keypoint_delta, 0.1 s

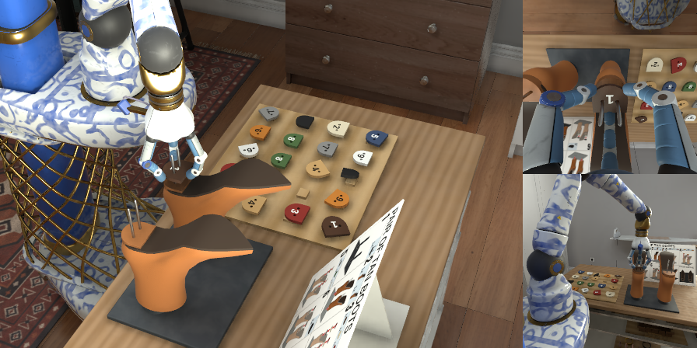R -174 881 1017, 0 100 -1, 80 0 60, 44, tips 0 -30 146, 26 15 146, -26 15 146. Base. Camera 1100, -1 66 75, 100 2 0

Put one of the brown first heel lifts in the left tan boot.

R500516500513499509489499492t500514495i481490492m520489492 B500500500
